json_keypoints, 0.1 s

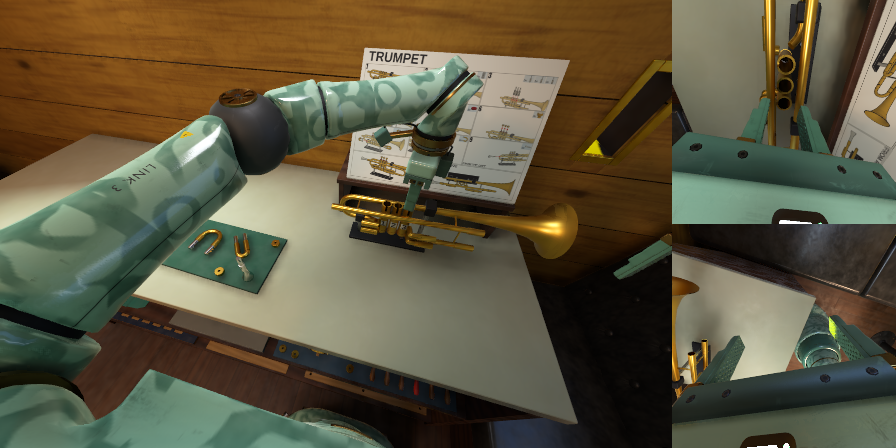R 361 -360 240, -1 0 -100, -87 -50 1, 110. L 552 -42 188, 0 0 -100, 98 -18 0, 36. Base. Head 15 48. Camera 145 20 525, 65 17 -74, 26 -97 0
{"right": {"points": [362.2, -360.2, 360.0, 417.1, -327.9, 239.4, 304.4, -392.7, 240.7]}, "left": {"points": [551.2, -42.0, 308.0, 579.3, -46.7, 188.0, 523.8, -36.7, 187.9]}, "base": [0.0, 0.0, 0.000], "head": [0.261, 0.839]}

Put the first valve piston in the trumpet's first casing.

{"right": {"points": [361.8, -360.2, 360.2, 416.9, -328.0, 239.5, 304.1, -392.7, 240.8]}, "left": {"points": [541.5, -10.0, 316.7, 582.6, -17.9, 197.0, 503.3, 2.3, 196.5]}, "head": [0.258, 0.839]}
